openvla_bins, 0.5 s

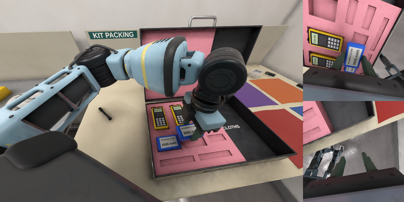R 380 180 193, 0 71 70, 100 0 0, 50. L 129 94 335, 0 71 70, 18 69 -70, 49. Base. Head 25 44. Camera 424, 0 -71 -70

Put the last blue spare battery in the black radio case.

128 128 128 128 128 128 116 147 142 137 129 133 133 91 128 128 128 128 128
